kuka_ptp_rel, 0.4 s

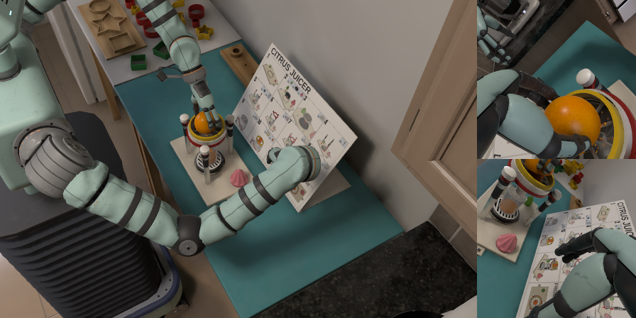R joints 36 37 11 84 123 -139 -6, 483 -339 1034, 0 0 -100, 28 96 0, 81, tips 12 -8 104, 18 86 105, 3 86 105. L joints 120 24 -126 96 0 11 109, 416 -77 1020, 1 0 -100, -13 99 0, 49, tips 21 -10 104, 17 -71 105, 2 -70 104. Torso joints 332. Base. Camera 93 -875 1999, 28 52 -81, 88 -48 -1

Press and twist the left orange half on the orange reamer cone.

R: PTP_REL {A1 -0.08, A2 -0.24, A3 0.28, A4 -0.49, A5 -0.32, A6 -0.07, A7 -0.54}
L: PTP_REL {A1 -10.73, A2 -4.10, A3 9.86, A4 -22.05, A5 -25.24, A6 43.72, A7 -36.19}
L: GRIP(33.5)
SET_torso({t1 1.5})
